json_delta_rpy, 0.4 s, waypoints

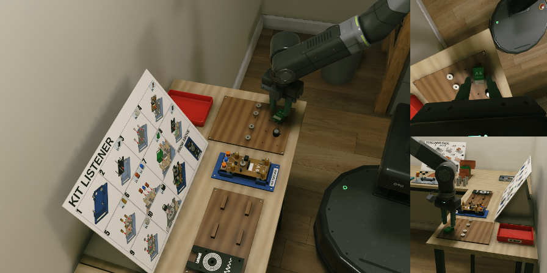R 133 -453 46, 0 0 -100, 21 98 0, 35. Camera 978 -239 995, -55 -31 -78, -41 91 -8

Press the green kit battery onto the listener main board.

{"arm": {"position": {"x": -0.3, "y": 1.4, "z": -23.1}, "rotation": {"roll": 0.1, "pitch": 0.0, "yaw": -0.5}}}
